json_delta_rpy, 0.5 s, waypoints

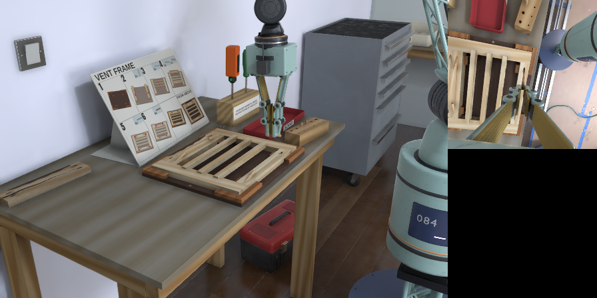R 318 -443 130, 3 7 -100, -3 100 7, 7. Camera 1458 133 627, -77 -50 -40, -54 84 -1

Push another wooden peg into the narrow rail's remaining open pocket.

{"arm": {"position": {"x": 46.2, "y": 2.6, "z": -52.5}, "rotation": {"roll": -4.2, "pitch": 10.1, "yaw": -1.8}, "grip": 0.00}}
